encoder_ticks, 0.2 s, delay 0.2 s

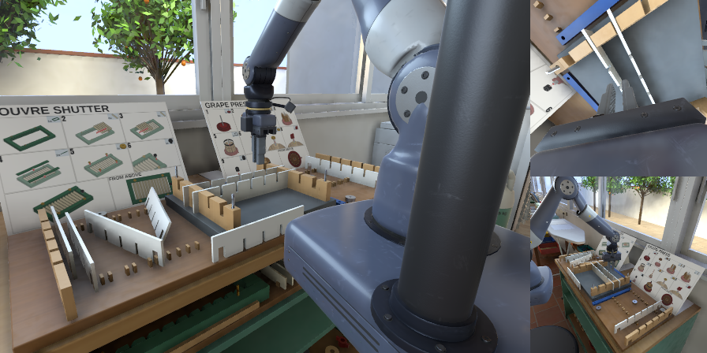R joints -6 44 85 0 51 94, 532 48 128, 0 0 -100, -100 -4 0, 15. Torso joints 513. Base. Camera -182 360 317, 87 -40 -29, -42 -91 2
1982,2554,3015,2046,2624,3112,15,513,0,0,2048

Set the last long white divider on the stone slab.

2113,2577,2971,2049,2648,3226,15,513,0,0,2048
